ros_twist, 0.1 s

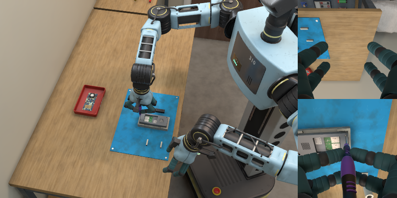R 494 -65 77, 2 -4 -100, 85 -52 4, 3, tips 18 -10 107, 19 9 108, -19 5 109, -19 -5 109. L 478 233 178, 31 -17 -94, 49 87 0, 58, tips 19 37 131, 19 -36 131, -19 -37 131, -19 36 131. Base. Camera 707 680 1135, -19 -59 -79, -95 31 0

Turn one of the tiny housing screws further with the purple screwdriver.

right_twist: {linear: {x: -0.016, y: 0.022, z: 0.000}, angular: {x: 0.00, y: 0.00, z: -1.35}}
right_gripper: {position: 0.000}
right_thumb: {thumb_x: 0.000, thumb_y: 0.000, thumb_z: 0.000}
right_index: {index_x: 0.000, index_y: 0.000, index_z: 0.000}
right_middle: {middle_x: 0.000, middle_y: 0.000, middle_z: 0.000}
right_ring: {ring_x: 0.000, ring_y: 0.000, ring_z: 0.000}
left_twist: {linear: {x: 0.000, y: 0.000, z: 0.000}, angular: {x: 0.00, y: 0.00, z: 0.00}}
left_gripper: {position: 0.058}
left_thumb: {thumb_x: 0.000, thumb_y: 0.000, thumb_z: 0.000}
left_index: {index_x: 0.000, index_y: 0.000, index_z: 0.000}
left_middle: {middle_x: 0.000, middle_y: 0.000, middle_z: 0.000}
left_ring: {ring_x: 0.000, ring_y: 0.000, ring_z: 0.000}
cmd_vel: {linear: {x: 0.000, y: 0.000}, angular: {z: 0.00}}
